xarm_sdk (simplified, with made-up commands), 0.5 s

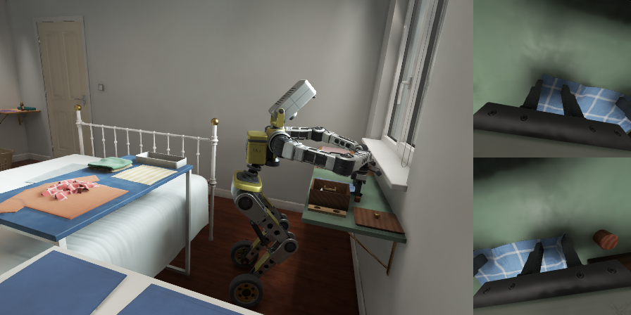R 479 -189 773, 0 0 -100, -33 -94 0, 37. L 537 -30 773, 0 -1 -100, -34 -94 1, 37. Base. Camera -202 -1508 1287, 2 97 -26, 100 0 6
right.set_servo_cartesian([478.8, -188.7, 773.3, 179.8, 0.2, -19.5])
right.set_gripper_position(283)
left.set_servo_cartesian([536.7, -30.2, 773.3, 179.7, -0.2, -19.7])
left.set_gripper_position(288)
base.move(0.0, 0.0, 0.0)

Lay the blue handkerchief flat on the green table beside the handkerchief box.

right.set_servo_cartesian([476.3, -196.4, 781.9, 179.8, 0.3, -19.5])
right.set_gripper_position(290)
left.set_servo_cartesian([539.3, -21.7, 783.0, 179.9, 0.1, -19.5])
left.set_gripper_position(294)
base.move(0.0, 0.1, 0.0)
